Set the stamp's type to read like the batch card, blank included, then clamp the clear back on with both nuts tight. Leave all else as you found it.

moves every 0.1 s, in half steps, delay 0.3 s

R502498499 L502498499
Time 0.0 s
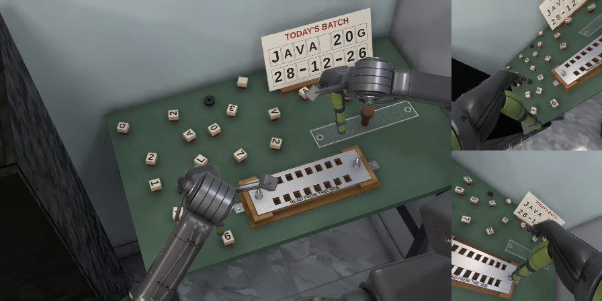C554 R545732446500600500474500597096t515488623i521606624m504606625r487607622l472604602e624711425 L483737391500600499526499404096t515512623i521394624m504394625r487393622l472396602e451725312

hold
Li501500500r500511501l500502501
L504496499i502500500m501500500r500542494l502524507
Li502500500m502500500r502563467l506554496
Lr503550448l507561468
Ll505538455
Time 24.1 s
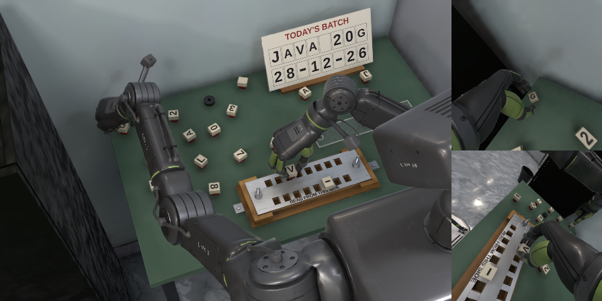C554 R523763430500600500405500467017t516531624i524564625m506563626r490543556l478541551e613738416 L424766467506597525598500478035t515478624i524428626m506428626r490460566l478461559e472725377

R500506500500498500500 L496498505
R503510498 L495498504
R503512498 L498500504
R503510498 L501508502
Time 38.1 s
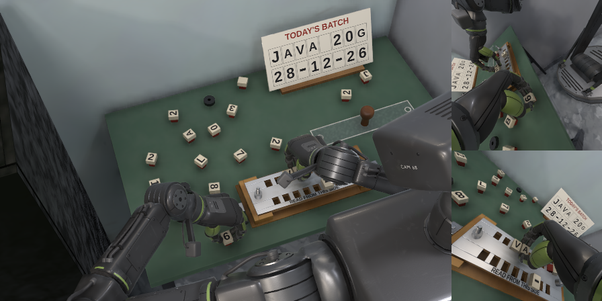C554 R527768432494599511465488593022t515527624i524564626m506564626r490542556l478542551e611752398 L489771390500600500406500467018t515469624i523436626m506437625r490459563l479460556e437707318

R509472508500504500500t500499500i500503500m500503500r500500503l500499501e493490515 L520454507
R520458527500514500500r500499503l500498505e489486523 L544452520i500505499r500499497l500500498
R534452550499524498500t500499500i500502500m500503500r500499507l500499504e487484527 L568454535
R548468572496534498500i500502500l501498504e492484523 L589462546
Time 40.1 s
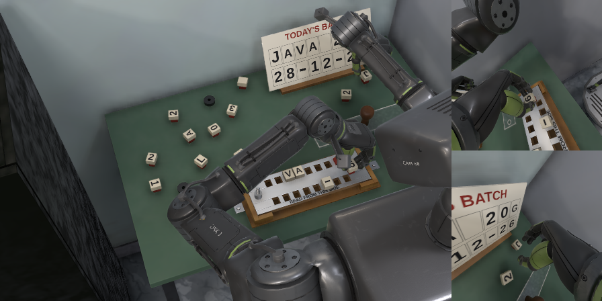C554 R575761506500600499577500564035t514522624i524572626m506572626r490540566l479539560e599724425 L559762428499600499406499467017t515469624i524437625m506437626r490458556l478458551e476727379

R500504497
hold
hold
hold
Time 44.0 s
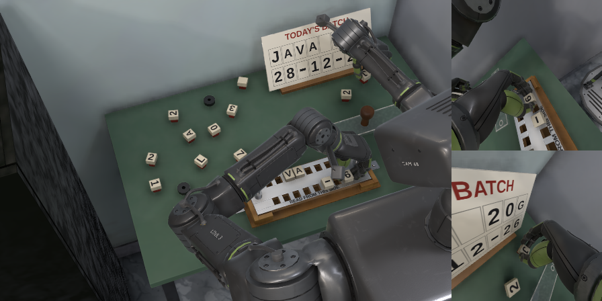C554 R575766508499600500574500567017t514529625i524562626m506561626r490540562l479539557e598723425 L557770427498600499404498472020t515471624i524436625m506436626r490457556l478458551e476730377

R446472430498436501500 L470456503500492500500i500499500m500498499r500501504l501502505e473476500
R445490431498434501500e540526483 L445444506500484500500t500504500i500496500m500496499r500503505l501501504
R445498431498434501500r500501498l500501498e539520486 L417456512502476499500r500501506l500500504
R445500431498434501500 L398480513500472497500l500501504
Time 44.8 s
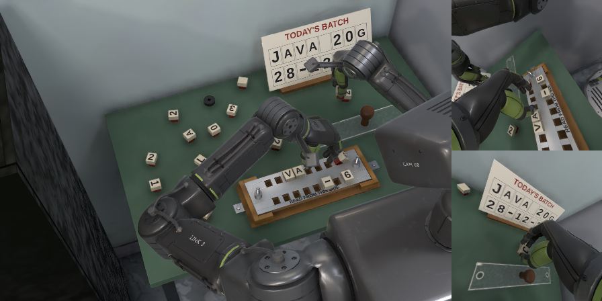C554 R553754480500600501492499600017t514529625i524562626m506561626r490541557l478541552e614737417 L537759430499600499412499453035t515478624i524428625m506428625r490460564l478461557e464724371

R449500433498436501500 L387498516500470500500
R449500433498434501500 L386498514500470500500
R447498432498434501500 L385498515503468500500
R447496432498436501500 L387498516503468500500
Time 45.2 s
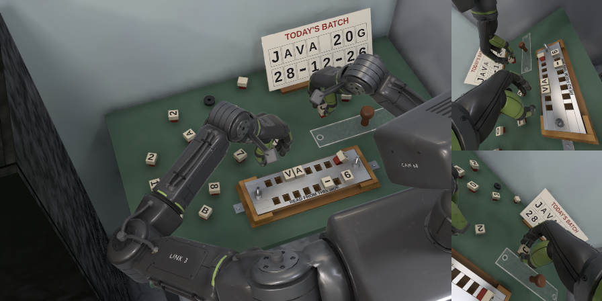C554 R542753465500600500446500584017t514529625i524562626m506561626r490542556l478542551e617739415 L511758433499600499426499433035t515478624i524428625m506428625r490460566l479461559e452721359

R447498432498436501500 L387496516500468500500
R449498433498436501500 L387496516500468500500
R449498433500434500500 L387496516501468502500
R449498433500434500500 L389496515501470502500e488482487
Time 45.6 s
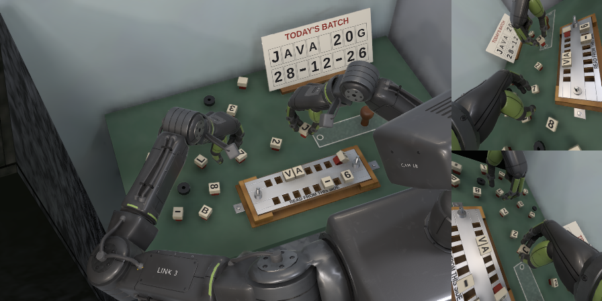C554 R530753450500600500412500548017t514529625i524562626m506561626r490542556l478542551e616739416 L486759437500600500444499417035t515478624i524428625m506428625r490460566l478461560e446717349

R451498434498436501500 L391496513500470500500
R454502437498440501500 L398500513500470500500
R464514452498452501500 L419512512501476502500
R477528465498468501500 L444524509501484502500
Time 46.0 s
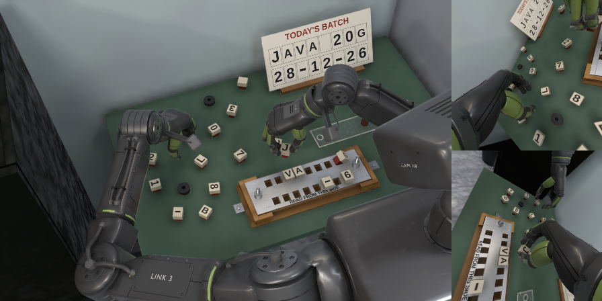C554 R518754436500600501400500500017t514529625i524562626m506561626r490542556l478542551e610736418 L460758441500600499465499406035t515478624i524428625m506428625r490460566l478461560e443714345

R490536480500482500500 L472532503501492502500
R498534491 L493530500
R502520499 L503518500
L504506499
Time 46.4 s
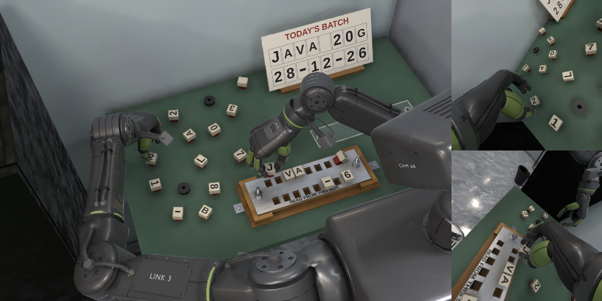C554 R510759426500600500405500467017t514529625i524562626m506561626r490542556l478542551e601735417 L443764443500600500481500402035t515478624i524428625m506428625r490460566l478461560e443714345

R503500500
hold
hold
R503498498
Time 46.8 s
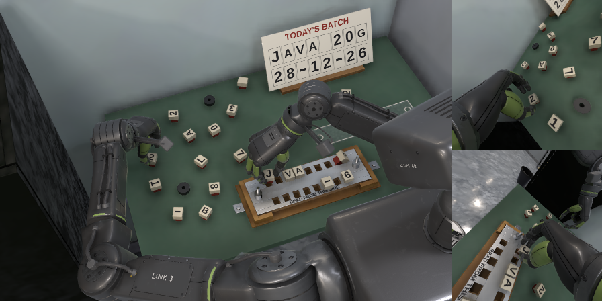C554 R510762426500600500406500467017t514529625i524562626m506561626r490542556l478542551e601736416 L443767443500600500480500402035t515478624i524428625m506428625r490460566l478461560e443715346

hold
hold
R503498500
R504498499 L504496499
R504498499
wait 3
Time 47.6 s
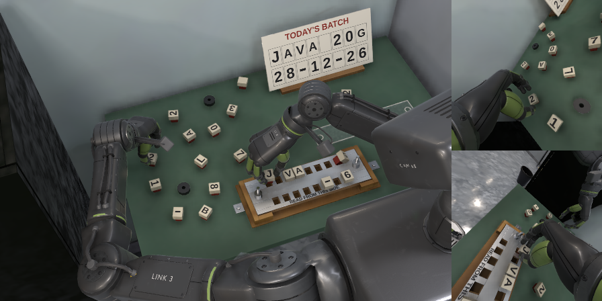C554 R511763426500600500405500467017t514529625i524562626m506561626r490542556l478542551e602736416 L444766443500600500480500402035t515478624i524428625m506428625r490460566l478461560e443715345

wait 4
R502498499500494500500 L501498502
R500498497498486501500 L500500503
R500498497498484501500 L500502503
R501498494501486502500 L500504503500502500500
R501500494500486500500 L501510502
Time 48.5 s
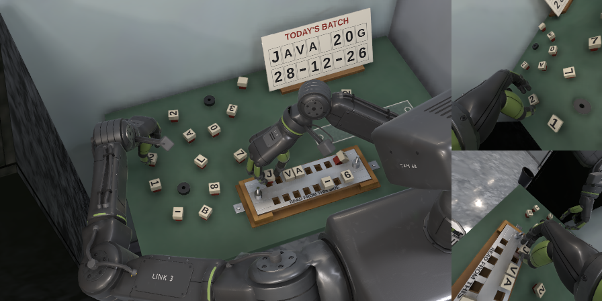C554 R510763426500600500407500463017t514529625i524561626m506561626r490542556l478542551e601736416 L443767444500600500480500402035t515478624i524428625m506428625r490460566l478461560e444715346

R501500494500486500500 L502514499
R500504497 L503518498
R502508499500496500500 L503518498t500495500i500505500m500504500
R503514498 L503512498
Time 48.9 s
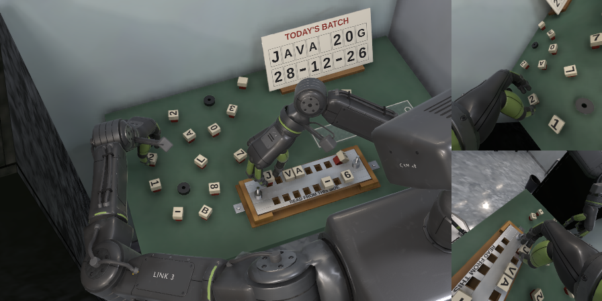C554 R510763425500600500411500454017t514529625i524561626m506561626r490542556l478542551e600735417 L443769444500600500479500402035t515478624i524428625m506428625r490460566l478461560e444716347

R503516498 L502506499t500495500i500505500m500504500
R504512499 Lt500495500i500505500m500504500
R502508499 Lt500496500i500505500m500504500
Lt500498500i500505500m500504500
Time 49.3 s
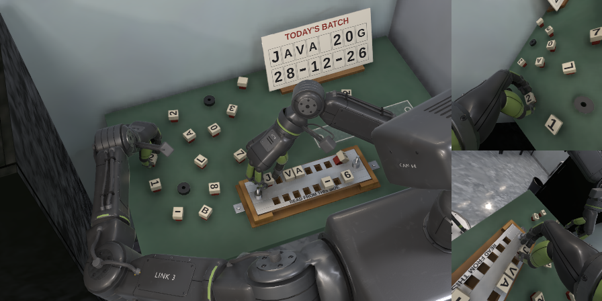C554 R510766425500600500413500451017t515529625i524561626m506561626r490542556l478542551e599735416 L443773444500600500479500402026t515474624i524433625m506432625r490460566l478461560e445718347

Lt500498499i499501499m500501500
Lt501492498i499503499m500501499r500500499l501500499
Lt501487496i499504498m500503498r500500497l501500497
Li499506499m500504498
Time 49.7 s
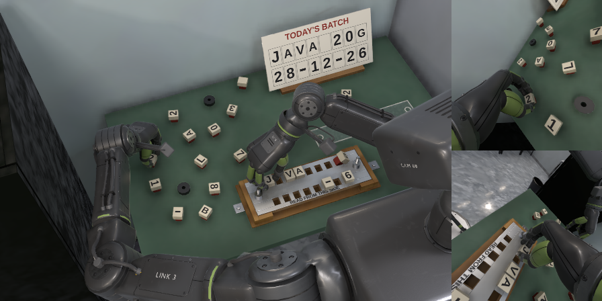C554 R510767425500600500413499451016t515529625i524561626m506560626r490542556l478542551e600736416 L443773444500600500479500402022t515473625i524436626m506434625r490460566l478461560e445718347

Lt501489497m500505498r500500497l501500497
Li499507498r500500497l501499497
hold
Rt500510497i499495498m501496498r500501500 Lr500500497l500500498
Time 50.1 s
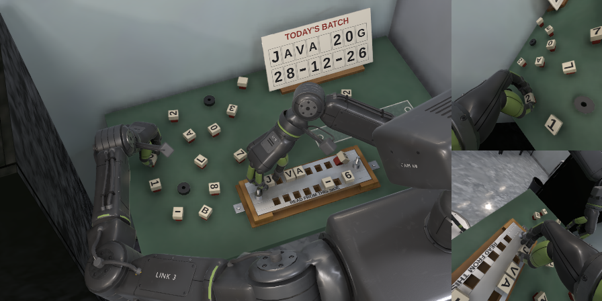C554 R510767425500600499413499451016t515529625i524561626m506560626r490542556l478542551e600736416 L443773444500600500479500402021t515470624i524435626m507434625r490460563l479461557e445718347

Rt500504499i500498499m500498499 L502490499l500500498
Rt500499500i500501500m500501500r500499500 L503480498r500499497l500500498
Rt500498500i500504500m499503500r500499500 L508464497
Rt500496500i500506500m500506500 L518448494500498500500
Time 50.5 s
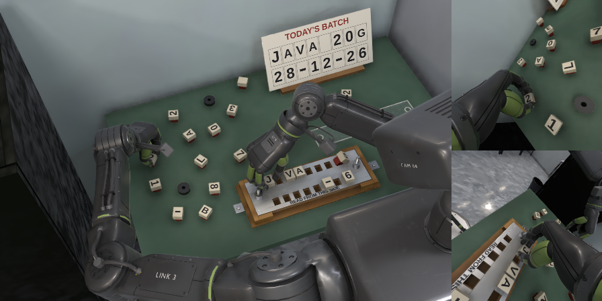C554 R510767425500600499413499451017t515528625i524560625m506560625r490543556l478542551e600736416 L443773444500600500479500402020t515470624i524436625m507434625r490460560l479460554e445718347

R500490497t500495499i500511500m500508500r500498502l500499501 L543440491500492500500r500499498l500499499
R500476497i500512501r500499506l501498505 L568440485500490500500
R502448503502502499500t501500500i500512501r500499506l500498504 L591446478500486500500
R505422511502504499500t501498500i500514500m500505500l501499506 L604454473500484500500r499499499l500499499
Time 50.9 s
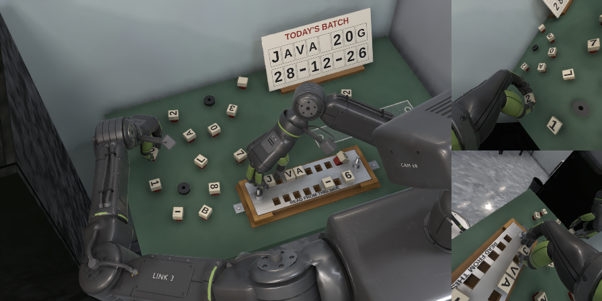C554 R510767425500600500413499451025t514524625i524562625m506566625r490541557l478542551e600736416 L447763443500600500482500402020t515470624i524436625m507434625r490459557l479460552e443714345

R517420537500508500500i500506500r500500502 L611472473499484498500e502502506
R529434563500514500500t500498500i500501500r500500502l501499503 L611488475499484498500
R537458584500518500500i500497500r500500502 L612498477497482500500
R541482596500520500500i500497500r500500502l500500501 L611500475497482500500
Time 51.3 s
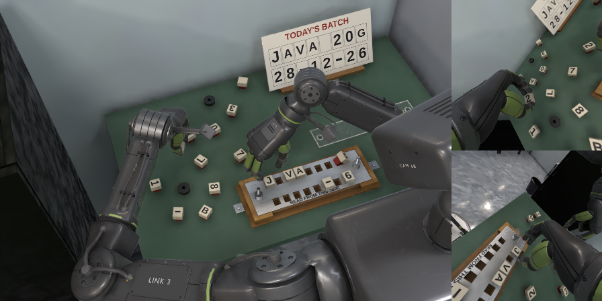C554 R512753429500600500411500454038t515521624i524577625m506572625r490540563l479540558e599730421 L468753438500600500493500400020t515470624i524436625m507434625r490458556l478459551e442713343

R542496601500520500500r500500502 L611500475500484500500
R542498598500520500500 L610500474500484500500
R541498596503520500500 L611500473500482500500
R540500592503520500500 L610498474498482501500
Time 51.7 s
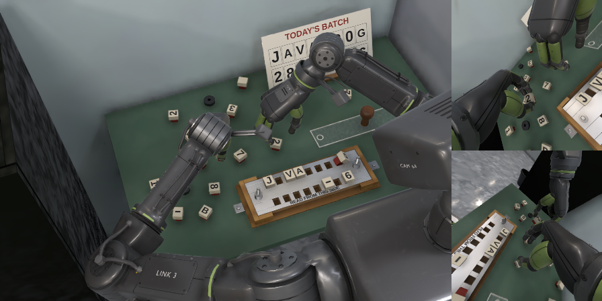C554 R519748447500600500406500466038t515520624i524574625m506573625r490540565l479539559e602726425 L489753434500600500505500400020t515470624i524436625m507434625r490458556l478458551e445718347

R533500572500516500500 L610498474498484501500
R524504549500512500500 L608500475500484500500
R512506526 L605504475500484500500
R506506508 L600508474498484501500e586524553
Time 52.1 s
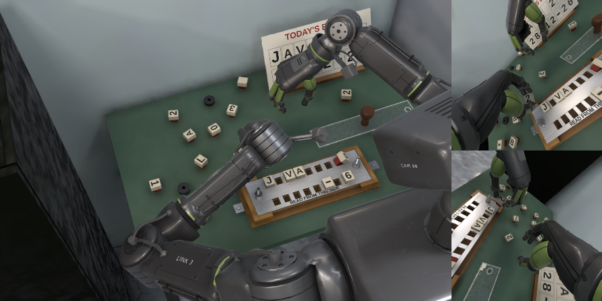C554 R528748469500600499402500481038t515520624i524574625m506573625r490540566l479539559e605719429 L516753428499600500520500402020t515470624i524436625m507434625r490458556l478458551e460728363

R502502499 L581522478498488501500
L555536487500492500500
L528542491
L509538496
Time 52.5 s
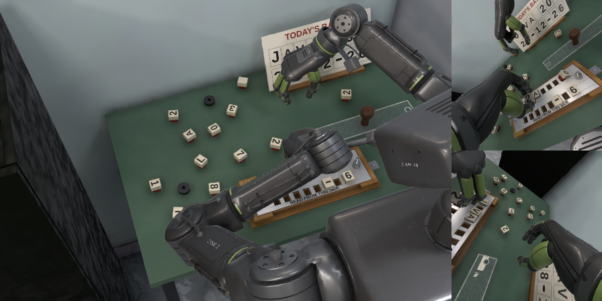C554 R529750473500600500401500484038t515520624i524574625m506573625r490540566l479539559e605719430 L535755423500600500530500405020t515470624i524436625m507434625r490458556l478458551e475734372

R498498497 L500524497
L499508498
hold
hold
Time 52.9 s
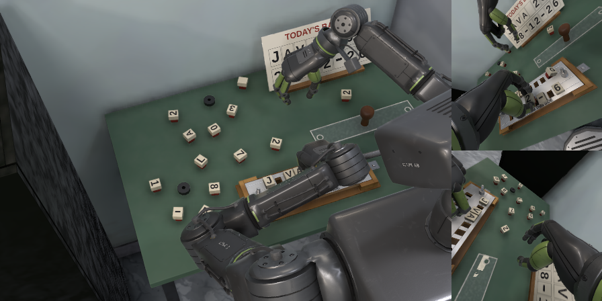C554 R529750473500600500401500484038t515520624i524574625m506573625r490540566l479539559e606719430 L541763422500600500533500405020t515470624i524436625m507434625r490458556l478458551e481738372

hold
hold
hold
R498498497 L498498497
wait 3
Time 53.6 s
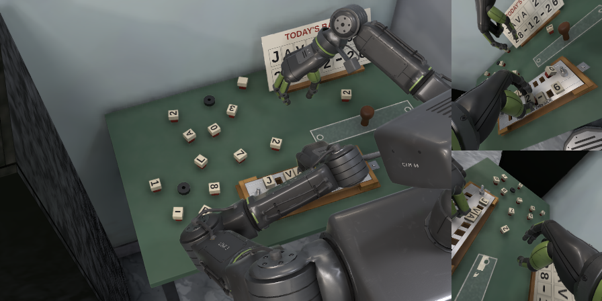C554 R529750473500600500401500484038t515520624i524574625m506573625r490540566l479539559e605719429 L541764422500600500532500405020t515470624i524436625m507434625r490458556l478458551e481738371

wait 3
L499498498500498500500
hold
L502498499500500500500
L502498499
hold
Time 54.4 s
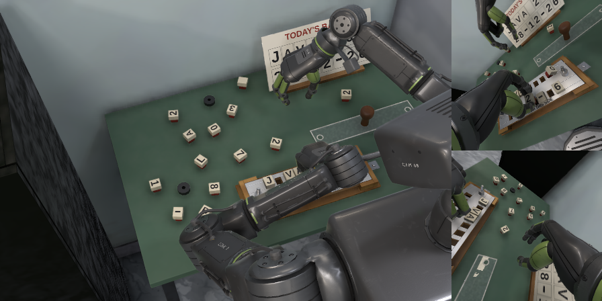C554 R529750473500600500401500484038t515520624i524574625m506573625r490540566l479539559e605719429 L540764422500600500533500406020t515470624i524436625m507434625r490458556l478458551e481738371

hold
L501500494502494499500
L501502492504488499500
L502506493
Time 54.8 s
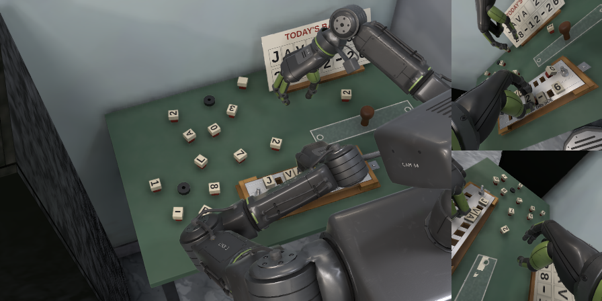C554 R529750473500600500401500484038t515520624i524574625m506573625r490540566l479539559e605719429 L540764422500600500533500406020t515470624i524436625m507434625r490458556l478458551e481738371

L500510497
L499516498500498500500
L499518498
L500514497
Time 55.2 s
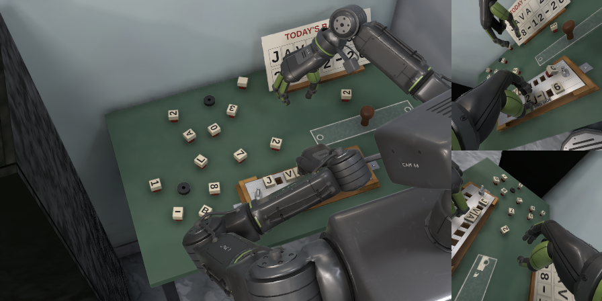C554 R529750473500600500401500484038t515520624i524574625m506573625r490540566l479539559e605719429 L541765421500600502538501407020t515470624i524436625m507434625r490458556l478458551e482740370

L500508497
hold
hold
hold
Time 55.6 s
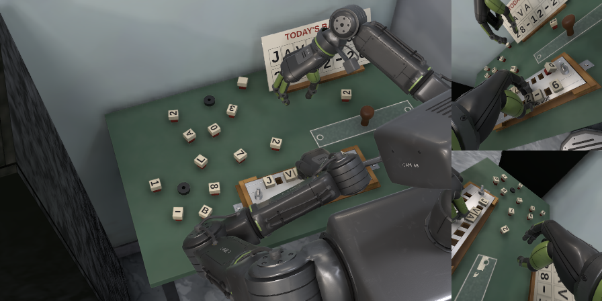C554 R529750473500600500401500484038t515520624i524574625m506573625r490540566l479539559e605719429 L540769421500600501539501408020t515470624i524436625m507434625r490458556l478458551e482741369

Lt500495499i500503499m499503499
Lt501500500i500501500m500501500
Lt500502500i500498500m500498500
Lt500504500i500496500m501495500
Li500496500m500496500
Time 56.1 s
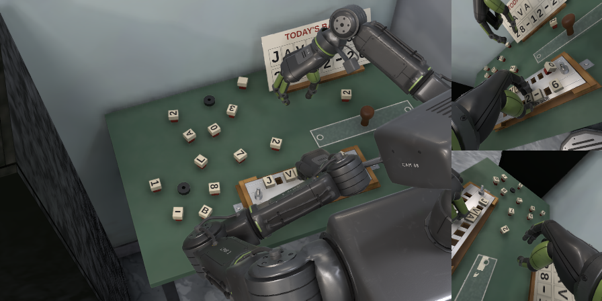C554 R529750473500600500401500484038t515520624i524574625m506573625r490540566l479539559e605719429 L540769421500600501539501408021t515471624i524436625m506434625r490458556l478458551e482741368

Li500496500m500499500r500501502l500501501
Lt500502500m499500500r501503503
Lr500501506l500501504
Lr500501504
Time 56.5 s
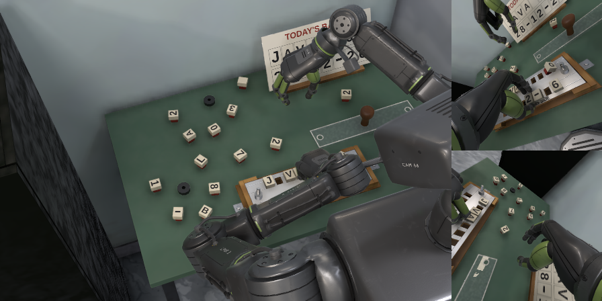C554 R529750473500600500401500484038t515520624i524574625m506573625r490540566l479539559e605719429 L540769421500600502539501408029t515475624i524431625m507430625r490458556l478458551e482741368

Ll501501506
L497492500500502500500r500499504l501500503e494492505
L496480501r500499504l500500503e492488509
L485464511500510500500l500500502e478478511
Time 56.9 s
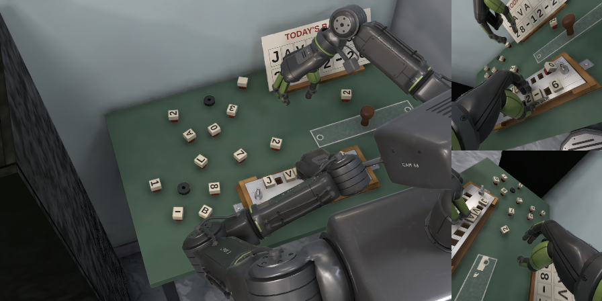C554 R529750473500600500401500484038t515520624i524574625m506573625r490540566l479539559e605719429 L540769421500600502539501408031t515476624i524430625m506430625r490460561l478460555e482741368

L466448525500524500500r500500502
L442450540499538498500t500502500i500498500m500498500r500501501
L425470553499550498500l501501501
L412488560500556500500
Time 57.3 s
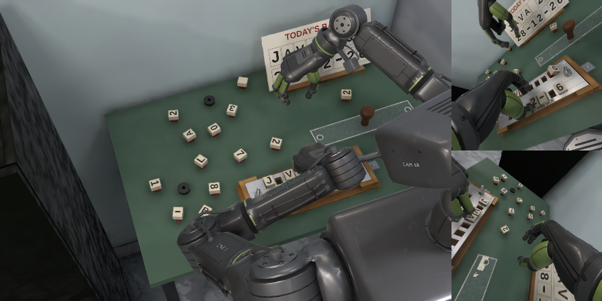C554 R529750473500600500401500484038t515520624i524574625m506573625r490540566l479539559e605719429 L537762424500600501530501405031t515476624i524430625m506430625r490459565l478460559e477736370

L409494562500560500500
L410496564500560500500
L409496565502560499500
L410494564502558499500
